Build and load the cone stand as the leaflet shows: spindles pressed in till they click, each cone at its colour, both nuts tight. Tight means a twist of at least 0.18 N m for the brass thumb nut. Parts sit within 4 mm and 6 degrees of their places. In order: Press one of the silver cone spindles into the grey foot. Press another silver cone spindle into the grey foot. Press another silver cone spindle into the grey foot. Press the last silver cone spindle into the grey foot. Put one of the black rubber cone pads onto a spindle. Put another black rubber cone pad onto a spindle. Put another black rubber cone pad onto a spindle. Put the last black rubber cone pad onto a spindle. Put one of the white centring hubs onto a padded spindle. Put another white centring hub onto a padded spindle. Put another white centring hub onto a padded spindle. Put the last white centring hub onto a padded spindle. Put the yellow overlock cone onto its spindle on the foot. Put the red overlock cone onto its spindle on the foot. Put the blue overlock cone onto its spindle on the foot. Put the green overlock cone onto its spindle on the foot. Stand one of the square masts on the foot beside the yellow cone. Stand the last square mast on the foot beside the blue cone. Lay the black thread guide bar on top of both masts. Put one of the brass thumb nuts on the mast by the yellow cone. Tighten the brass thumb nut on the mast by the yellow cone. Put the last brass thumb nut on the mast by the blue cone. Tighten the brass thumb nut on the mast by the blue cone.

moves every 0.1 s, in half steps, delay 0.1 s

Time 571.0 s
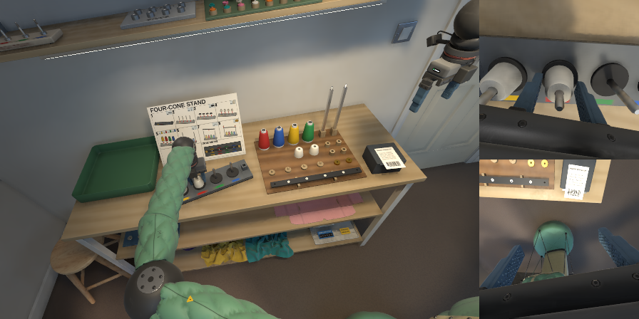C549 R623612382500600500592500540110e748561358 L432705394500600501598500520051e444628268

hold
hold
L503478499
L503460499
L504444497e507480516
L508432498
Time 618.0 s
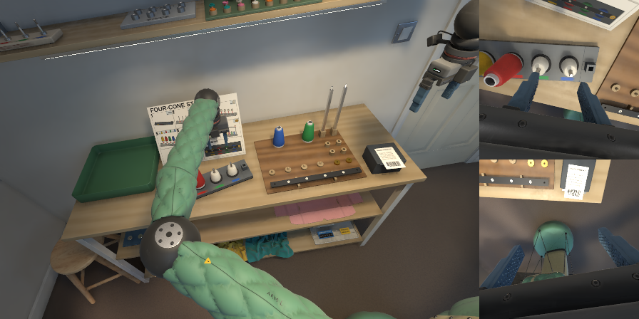C549 R624612382500600500592500540110e748561358 L464669415500600500598500520057e457610288

L587510553
L587510553500502500500
L589512554502504501500e551514576
L588512551502504501500e554512576
L588512551e559516576
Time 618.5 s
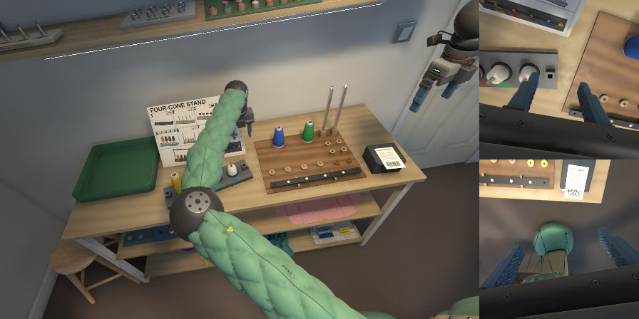C549 R624612383500600500592500540110e748561357 L489673430499600500599501517057e468611304

L587512553500502500500e563520576
L586512552500504500500e566522575
L588512551e570520575
L589516549501504498500e572524572
L586516547e572528567
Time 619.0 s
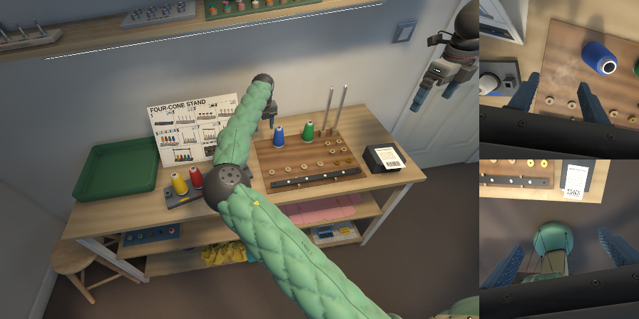C549 R624612383500600500592500540110e748561357 L513678445500600499599500514057e484613321

L572514540502502501500e567526560
L557508529e556524547
L532504516e541520534
L517502507e531516526
hold
